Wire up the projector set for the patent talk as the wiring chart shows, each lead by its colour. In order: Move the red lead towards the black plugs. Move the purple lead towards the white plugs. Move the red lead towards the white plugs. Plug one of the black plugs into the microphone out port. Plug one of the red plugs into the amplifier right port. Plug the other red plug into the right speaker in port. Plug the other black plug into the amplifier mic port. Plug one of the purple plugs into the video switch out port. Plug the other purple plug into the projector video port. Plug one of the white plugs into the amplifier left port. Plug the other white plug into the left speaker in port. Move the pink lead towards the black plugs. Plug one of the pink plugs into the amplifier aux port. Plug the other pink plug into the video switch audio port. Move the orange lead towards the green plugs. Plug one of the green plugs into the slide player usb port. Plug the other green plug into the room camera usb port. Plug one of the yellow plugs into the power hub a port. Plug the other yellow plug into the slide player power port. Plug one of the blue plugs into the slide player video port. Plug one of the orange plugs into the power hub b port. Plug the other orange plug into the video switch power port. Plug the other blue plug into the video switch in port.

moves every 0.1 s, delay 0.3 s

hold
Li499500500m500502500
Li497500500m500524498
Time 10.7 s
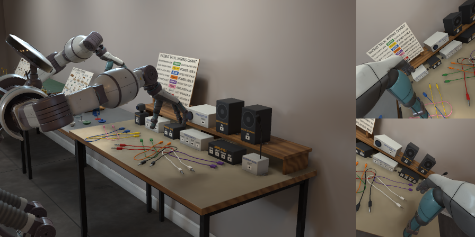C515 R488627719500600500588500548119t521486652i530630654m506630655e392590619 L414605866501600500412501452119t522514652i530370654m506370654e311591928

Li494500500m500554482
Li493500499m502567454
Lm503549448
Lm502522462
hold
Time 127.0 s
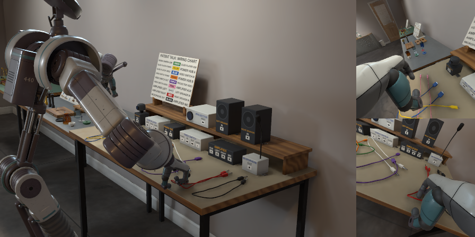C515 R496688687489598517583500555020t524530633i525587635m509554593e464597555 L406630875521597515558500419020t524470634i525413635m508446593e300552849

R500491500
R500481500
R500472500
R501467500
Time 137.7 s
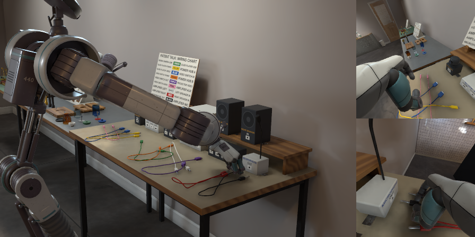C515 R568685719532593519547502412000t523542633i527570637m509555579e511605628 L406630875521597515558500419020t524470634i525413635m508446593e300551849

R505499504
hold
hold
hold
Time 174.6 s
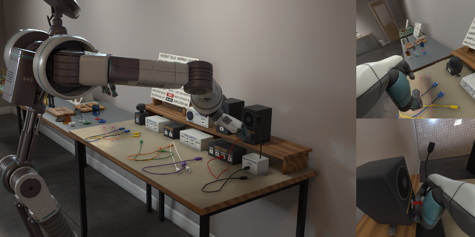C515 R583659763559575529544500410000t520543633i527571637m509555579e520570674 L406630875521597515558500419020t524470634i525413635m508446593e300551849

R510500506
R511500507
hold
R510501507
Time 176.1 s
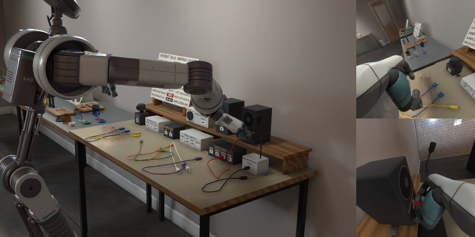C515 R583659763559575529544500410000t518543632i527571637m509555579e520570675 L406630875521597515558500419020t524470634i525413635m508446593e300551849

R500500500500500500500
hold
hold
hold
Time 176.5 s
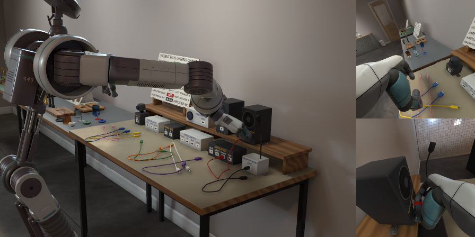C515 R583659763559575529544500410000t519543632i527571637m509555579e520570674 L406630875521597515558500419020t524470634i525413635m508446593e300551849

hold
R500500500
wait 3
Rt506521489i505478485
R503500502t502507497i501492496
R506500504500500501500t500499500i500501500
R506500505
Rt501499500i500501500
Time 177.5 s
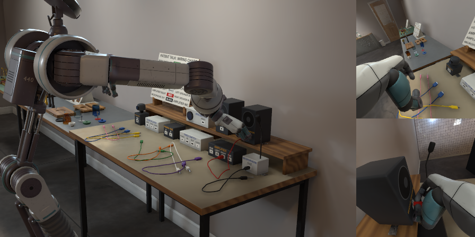C515 R583659763559575529544500410000t519543632i527571637m509555579e520570674 L406630875521597515558500419020t524470634i525413635m508446593e300551849

R505501503t501499500i500501500
Rt501496500i500503500
Rt502492501i499508500m500499504
Rt503493501i499510500m500498508
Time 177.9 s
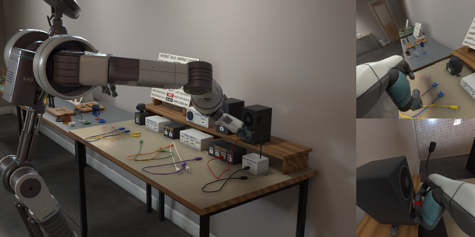C515 R584659764559575529543501410002t519542632i527572636m509555579e519570675 L406630875521597515558500419020t524470634i525413635m508446593e300551849

Rt503497501m500499511
R504500502t505498502i499505500
Rt505500502i500499500m500501507
R503499502t506502500i501494498m500501503
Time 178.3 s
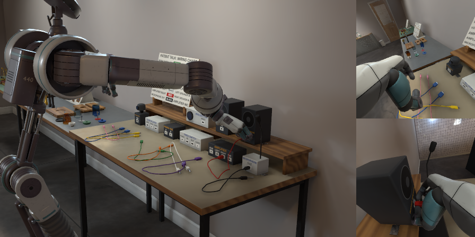C515 R584659764559575529544501410010t519537632i526581636m509553586e519570675 L406630875521597515558500419020t524470634i525413635m508446593e300551849

R502495501t506511496i503486494m500500498
R499490498t507519492i504481490m500500496
R490483492t505516494i503485493
R479478484t503510497i501492498m500500496
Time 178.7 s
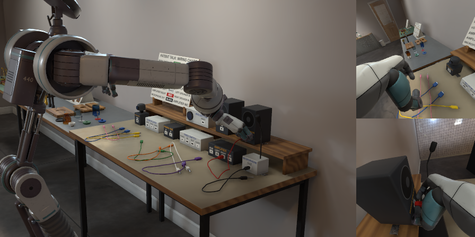C515 R584658764559575530544501410005t521540631i527576633m509554591e520570675 L406630875521597515558500419020t524470634i525413635m508446593e300551849

R467477474500499500500t499488505i497513507m500500505
R459483467499498501500t499488505
R459491461499492502500
R466499459498486503500
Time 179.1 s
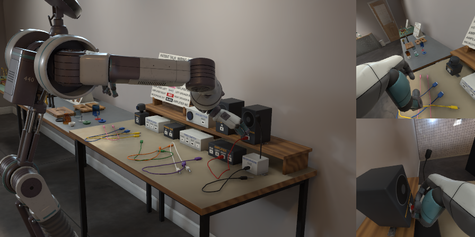C515 R577651759559575530544501410000t525549629i528568631m509554587e521565667 L406630875521597515558500419020t524470634i525413635m508446593e300551849

R477507458497480504500
R485512460496476505500e497487437
R491516461495474506500e494488436
R495516464495472505500e490490437
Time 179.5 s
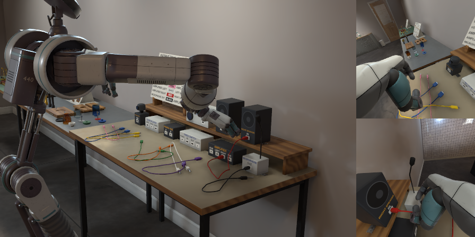C515 R562650743551578537559500419008t524538633i526579635m509554593e523560646 L406630875521597515558500419020t524470634i525413635m508446593e300551849

R499518467494471505500
R503517470494470504500e484501438
R506520472494470504500e481513439
R510520473494469503500e479518443
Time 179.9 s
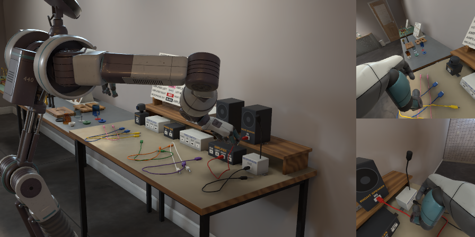C515 R559656730530583546584500446008t524538633i526579635m509554593e519556621 L406630875521597515558500419020t524470634i525413635m508446593e300551849

R515518476494469501500e480515453
R517519479493469501500e484511466
R519522482493470500500e489511479
R521522487494472500500e494509489
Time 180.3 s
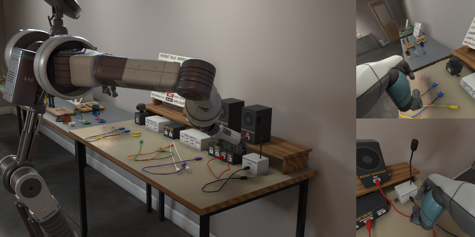C515 R561664720507589546599500485008t524538633i526579635m509554593e512561601 L406630875521597515558500419020t524470634i525413635m508446593e300551849

R521527493496479499500
R520529500498486499500
R515525504e505514514
R510516505500498500500e502514508
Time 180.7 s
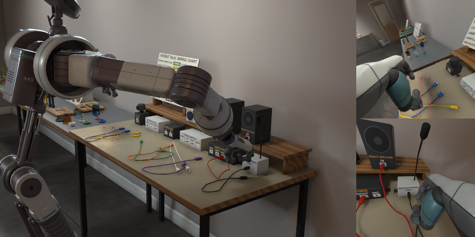C515 R568673714492593537598500521008t524538633i526579635m509554593e510565596 L406630875521597515558500419020t524470634i525413635m508446593e300551849

hold
R501502500
hold
hold
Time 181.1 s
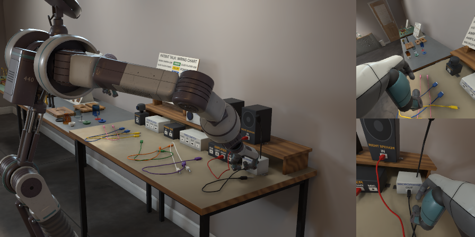C515 R572681715490593536596500527008t524538633i526579635m509554593e512569601 L406630875521597515558500419020t524470634i525413635m508446593e300551849

R500501500
hold
hold
R500502500
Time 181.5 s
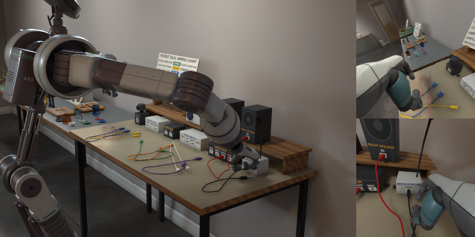C515 R573681715490593536596500527008t524538633i526579635m509554593e511569601 L406630875521597515558500419020t524470634i525413635m508446593e300551849

R500505500
R501511501
R502516501
R503519497
R503517491
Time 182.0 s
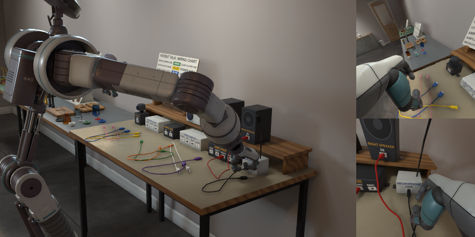C515 R573682715490593536596500527008t524538633i526579635m509554593e512571601 L406630875521597515558500419020t524470634i525413635m508446593e300551849

R505510482
R506502477
R505492481
R502485489
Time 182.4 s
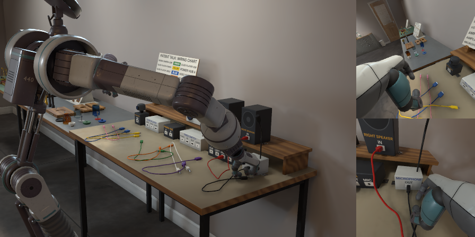C515 R574689713490593536596500527008t524538633i526579635m509554593e511574602 L406630875521597515558500419020t524470634i525413635m508446593e300551849

R500481498
R499482503
R499487504
R500491502
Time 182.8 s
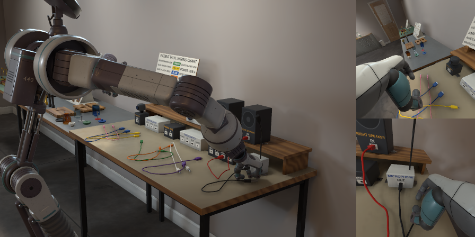C515 R575686707490593536596500527008t524538633i526579635m509554593e509570597 L406630875521597515558500419020t524470634i525413635m508446593e300551849

R500496500
hold
hold
hold
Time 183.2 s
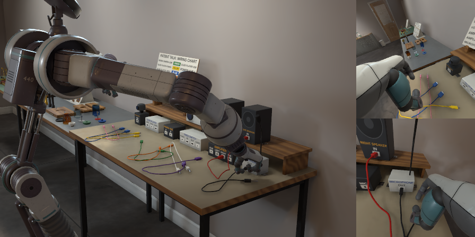C515 R575681708490593536596500527008t524538633i526579635m509554593e509568596 L406630875521597515558500419020t524470634i525413635m508446593e300551849

R500494500t500499500e501494500
R500487500t500496500i499504500e500490498
R499476500500502500500t500495500e497487492
R497469499500506500500e495489489
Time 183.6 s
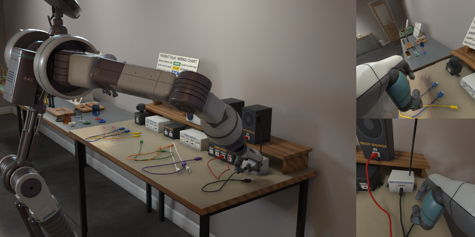C515 R575680708490593536596500527008t524538633i526579635m509554593e509568596 L406630875521597515558500419020t524470634i525413635m508446593e300551849

R493473497501516500500e492497485
R491480495502526500500e493504488
R488488494503532500500
R490490495503535499500
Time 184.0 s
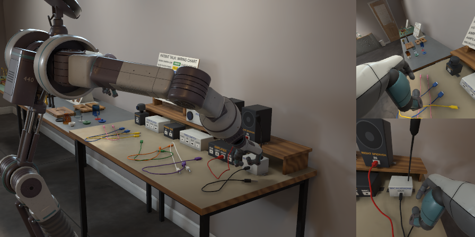C515 R574669707494593537598499517015t524533633i526583635m509554593e507564592 L406630875521597515558500419020t524470634i525413635m508446593e300551849

R491493496503536499500
R492495499503536499500e511508522
R493498500502536499500e515508531
R495499503502536498500e517510538
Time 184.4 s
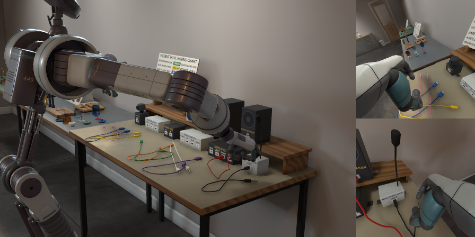C515 R571665705512591540596500472015t524533633i526583635m509554593e507568591 L406630875521597515558500419020t524470634i525413635m508446593e300551849

R496502504501536498500e517513543
R497503504501537498500e516515546
R497506504501537498500e515517548
R497509503501537497500
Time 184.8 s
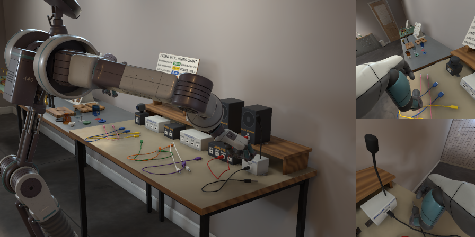C515 R570664705533589533571500430015t524533633i526583635m509554593e513571604 L406630875521597515558500419020t524470634i525413635m508446593e300551849

R496512504500536497500
R496514503500535497500
R495519503499535498500e504523547
R496522502499533498500e504515548
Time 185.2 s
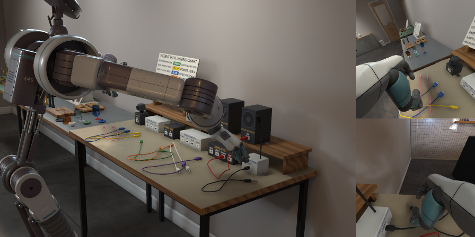C515 R569666705548586515529501404015t524533633i526583635m509554593e517579621 L406630875521597515558500419020t524470634i525413635m508446593e300551849

R499526502499527498500e502513542
R502527500499519498500
R503525499499511500500
R503517499500504500500
